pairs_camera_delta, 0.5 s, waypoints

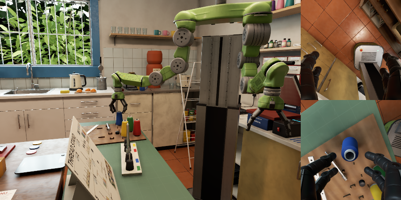R -238 84 1507, 0 98 18, 98 3 -18, 58, tips 18 -37 147, 18 37 147, -18 37 147, -18 -37 146. L 497 126 853, -1 98 18, -88 -9 47, 126, tips 18 74 147, 18 -74 147, -18 -74 147, -18 74 147. Base. Camera 484, 1 -98 -18

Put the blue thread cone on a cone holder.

R: position x=-1 y=+25 z=+5 rotation rx=+0.1 ry=+0.0 rz=+0.2 grip=+1 thumb thumb_x=+0 thumb_y=-1 thumb_z=+0 index index_x=+0 index_y=+1 index_z=+0 middle middle_x=+0 middle_y=+0 middle_z=+0 ring ring_x=+0 ring_y=+1 ring_z=+0 | L: position x=+0 y=+0 z=+0 rotation rx=+0.1 ry=+0.0 rz=+0.0
